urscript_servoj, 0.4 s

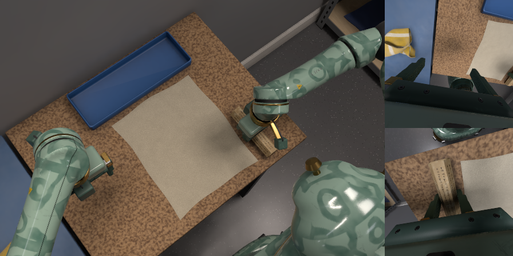R joints 107 41 -106 125 -125 92 -126, 426 -152 14, 0 0 -100, -4 100 0, 38. L joints 123 56 -86 106 153 -132 101, 496 282 221, 0 0 -100, 0 -100 0, 110. Torso joints 193. Base. Camera 232 274 1138, 24 -25 -94, -59 -81 6
servoj([1.8714, 0.7234, -1.8501, 2.1779, -2.1767, 1.6067, -2.1967]) # right
rq_move(167) # right
servoj([2.1418, 0.9784, -1.5057, 1.8540, 2.6704, -2.3017, 1.7572]) # left
rq_move(0) # left
set_torso([0.193])
set_base([0.000, 0.000, 0.0000])

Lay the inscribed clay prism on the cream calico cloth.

servoj([1.9372, 0.6834, -1.7812, 2.1625, -2.0985, 1.6840, -2.1408]) # right
rq_move(186) # right
set_base([0.000, 0.000, -0.0002])
